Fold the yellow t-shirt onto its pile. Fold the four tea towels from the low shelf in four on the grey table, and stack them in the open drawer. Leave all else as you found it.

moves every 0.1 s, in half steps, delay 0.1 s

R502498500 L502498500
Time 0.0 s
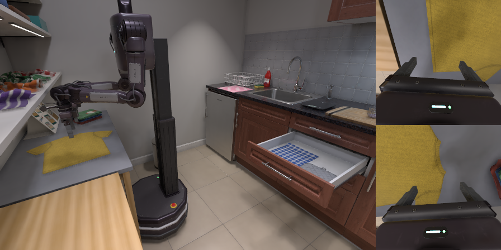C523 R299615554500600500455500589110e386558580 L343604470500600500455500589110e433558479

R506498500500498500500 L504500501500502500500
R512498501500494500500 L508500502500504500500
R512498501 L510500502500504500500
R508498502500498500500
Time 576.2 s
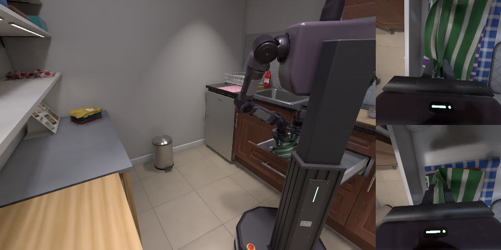C523 R698667554509598520545514412024e687577461 L663667536524593528546514412024e576573490

R496498507 L495500505
R494498507 L494500507
R494498509 L494498509e501496513
R493498513 L492498515
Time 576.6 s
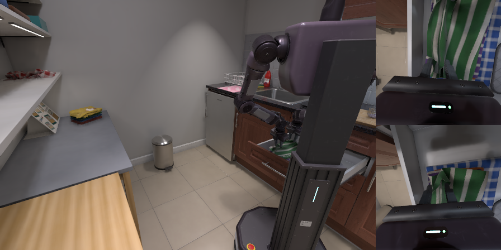C523 R697667556509598520545514412032e687577463 L662667538525593527546514412032e576573491

R489496518 L489496518
R486490523 L488492522
R486486521 L488486524
R492478516 L489478518
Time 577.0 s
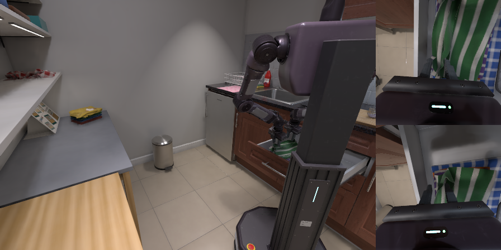C523 R694666560509598520545514412032e686576467 L660666542525593527546514412032e575572493

R494472509 L493472511
R497466505 L495468505
R498466501 L498466501
R500466500 L498466500
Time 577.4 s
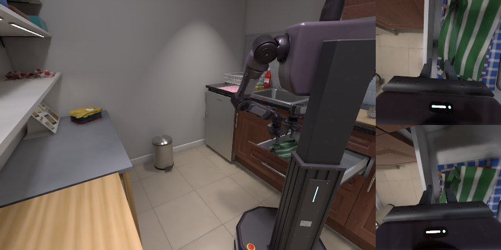C523 R693661563509598520546514412032e686576468 L658660545525593528546514412032e572571494

R500464500 L500466500
R500464498 L500466498
R500466498 L500466498
R500466498 L500466498
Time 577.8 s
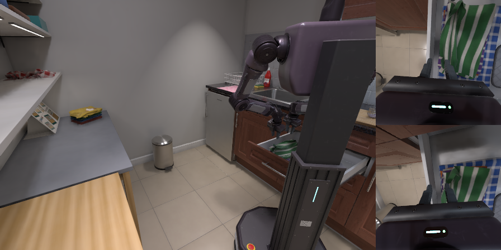C523 R693653563509598520546514412032e687576466 L658653546525593527546514412032e570571493

R499466498 L500466498
R501470496 L501470496
R501476496 L501476496
R501482496 L500480498
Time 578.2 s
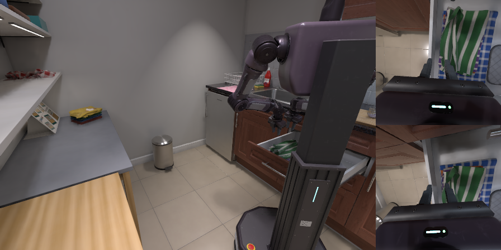C523 R693646563509598520545514412032e688577465 L658646545525593528546514412032e568571493

R500486498 L500488498
L500494498
hold
hold
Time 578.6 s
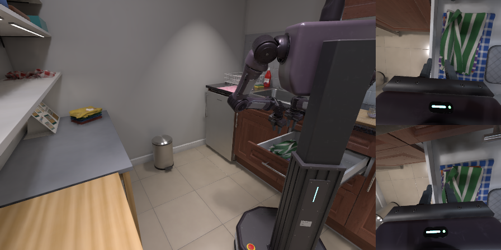C523 R693643563509598520545514412032e689577464 L658643545525593527546514412032e568571492

hold
hold
hold
L500498498
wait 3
R504502491504500501506 L501504486503500503507
R510508484505500503518 L507508473505500503518
R517514475509500504500 L510514461509500504500
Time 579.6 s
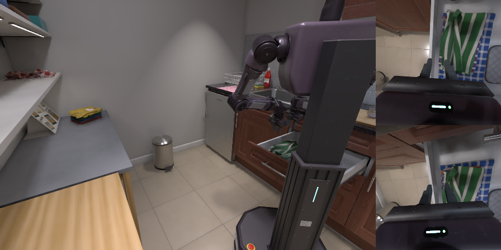C523 R693644563509597521545515412032e689577463 L659644544524593528546515412032e568571492

R522518470511500505528 L512518453511500505530
R524518469511500505500 L511518449513500505500
R521516472511500505500 L510518453513500505500
R513510483507500504500e502502474 L507512471
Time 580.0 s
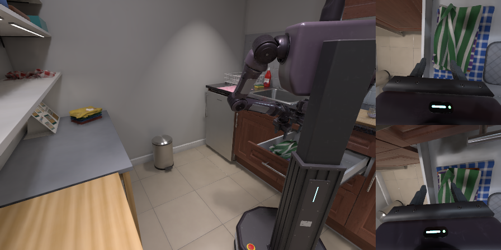C523 R698648557505596528545523414062e685578454 L661647535520591535545523414062e567570493

Re529504485 L502502490
Re539504493
R500500498500500500512e534504494 L499500498500500500512
R507506487506500501500e515502483 L505506481503500503500
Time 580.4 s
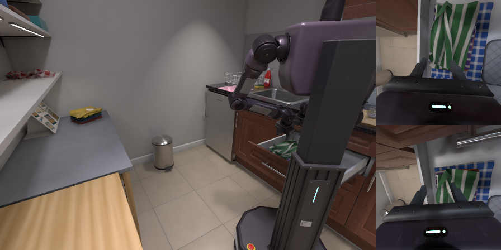C523 R699649555503595531544526414062e689579450 L662649531519590538545527415062e568570494

R514514477509500504518e493498471 L510514461509500504518
R517514473509500504500 L511514457511500505500
R514510479509500504500 L508510467509500504500
R507506487 L504506483
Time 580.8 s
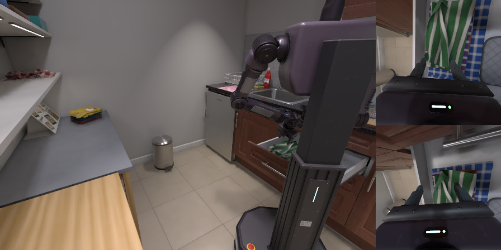C523 R702652551501593536544532416080e689579444 L664651525516589543544532416064e571570497

L500502494
hold
hold
hold
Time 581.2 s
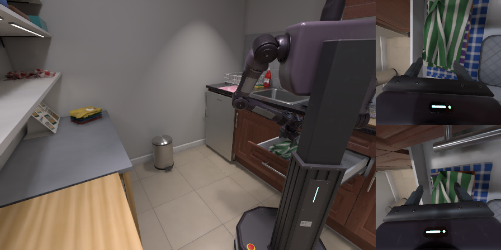C523 R703653550500593538543534417080e688578443 L665652523515588545544534417080e573569497

hold
R503504497500500500491 L503504497498500500491
R506510493498500500473 L504510493498500501474
R507514489497500497500 L507514489496500501500
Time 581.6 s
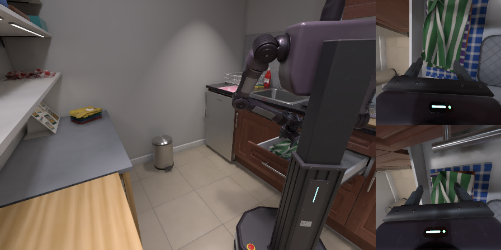C523 R704653549500593538543534416080e688578443 L665653522516589544544533417080e573570497

R508518485497500497460 L508518485494498500460
R508520484496500499469 L508520484494498500460
R510520486494500499466 L508522485496500501460
R510520486495500497500 L510520486496500501469
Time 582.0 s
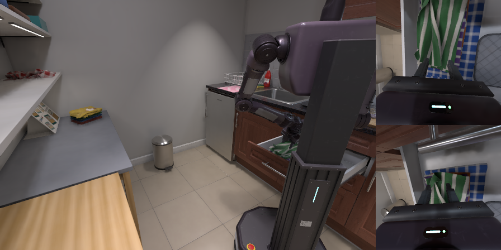C523 R706658547501594535544531415030e689579443 L667658520514591540544530416041e576572494

R508520485497500497477 L510520486494498500466
R508522485497500497500 L508520485494498500500
R508520485497500497500 L508520485494500500500
R504518491 L504522491496500501500
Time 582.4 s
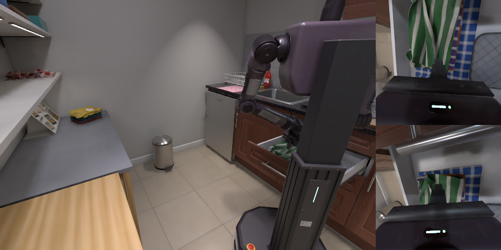C523 R708663544504595532544527414000e691579443 L669663517513592536545527415000e580573491

R501518496498500500500 L500522498
R500518500 L498522501
R498518500 L498522500
R498516500 L498520500
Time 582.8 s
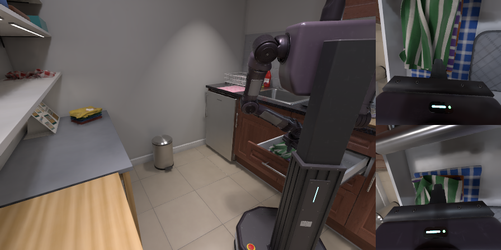C523 R708667543504595530544526414000e691579445 L670668516513593535545526414000e583574490

R498516500 L498520500
R498516500 L498520501
R498516501 L497518503e513498505
R497514503 L494516507
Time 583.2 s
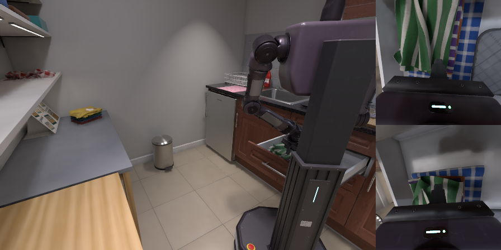C523 R708671544504595530544526414000e692579447 L669673517513593535545526414000e586574489

R496514507 L490514514
R493512511 L489510518
R491506512 L489504518
R490502514 L489502518
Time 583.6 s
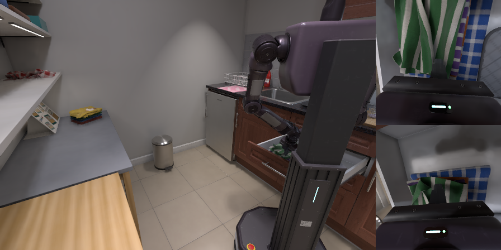C523 R707675546504595530544526414000e692579450 L668676520513593535545526414000e587574490

R490500514 L489500518
R490498514 L489500518
R491498512 L490500516
R494498509 L491500512
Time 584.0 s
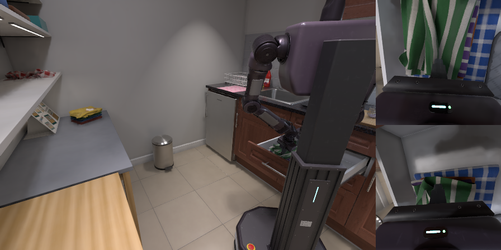C523 R705675549504595530544526414000e692579454 L666676524513593535545526414000e586573491

R496498507 L494498507
L497498503
hold
R499498498
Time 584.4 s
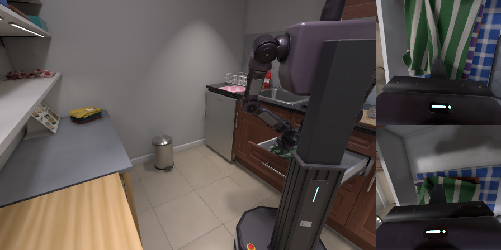C523 R705675551504595530544526414000e692578455 L665676526513593535545526414000e585573492

hold
R498498500
R495496505 L497492505
R493494511 L493486513
R493492513 L490484514
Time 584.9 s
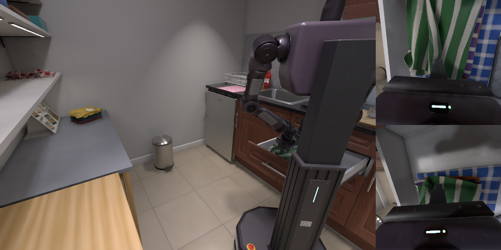C523 R704675551504595530544526414000e692578456 L664675527513593535545526414000e584573492

R491490512 L488486514
R491490512 L490486514
R493490513 L492484515
R493490511 L493484513
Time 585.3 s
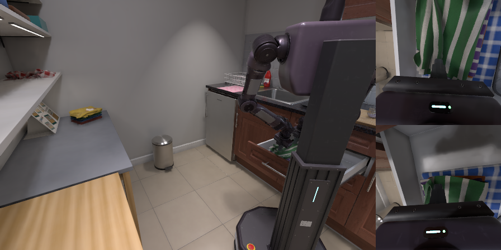C523 R703673555504595530544526414000e691578458 L662672531513593535545526414000e581572493

R493488511 L491486512
R493488513 L490486514
R493488511 L490486514
hold
